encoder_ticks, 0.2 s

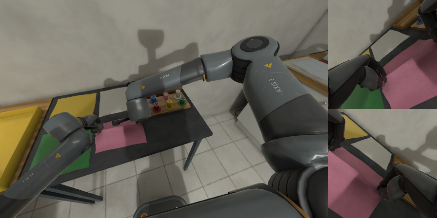R joints 95 40 -96 104 -124 64 -87, 507 36 56, 0 0 -100, 100 8 0, 0, tips 16 40 122, 24 47 124, 6 47 123, -14 43 56. L joints 6 55 -26 134 22 -81 56, 489 228 56, -1 0 -100, -100 -7 1, 0, tips 19 -46 121, 25 -62 124, 6 -49 123, -14 -43 56. Torso joints 616. Base. Head -12 48. Camera 127 -16 553, 65 -14 -74, -21 -98 0
3133,2501,955,3228,640,2775,1053,0,16,40,122,24,47,124,6,47,123,-14,43,56,2111,2672,1748,3578,2293,1128,2681,0,19,-46,121,25,-62,124,6,-49,123,-14,-43,56,616,0,0,2048,1912,2595

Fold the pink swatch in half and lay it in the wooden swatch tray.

3151,2517,969,3230,671,2781,1028,0,21,67,109,23,31,116,6,35,116,-13,43,56,2135,2676,1770,3589,2329,1096,2675,0,21,-68,109,24,-48,119,6,-38,116,-13,-42,57,616,0,0,2048,1913,2595
